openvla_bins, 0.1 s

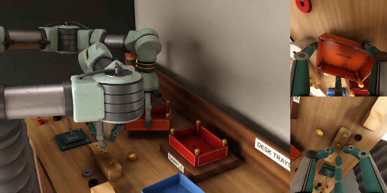R -114 121 1112, 4 90 43, -90 23 -38, 25, tips 0 -20 146, 18 10 147, -18 10 146. L -8 54 1311, -6 93 36, 72 -21 66, 121, tips 0 73 147, 54 -31 150, -60 -36 149. Base. Camera 686, -4 -90 -43

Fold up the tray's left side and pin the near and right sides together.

128 128 128 128 128 128 45 128 128 128 128 128 128 128 128 128 128 129 127 127 105 117 191 128 128 128 128 128 128 128 128 128 128 128 128
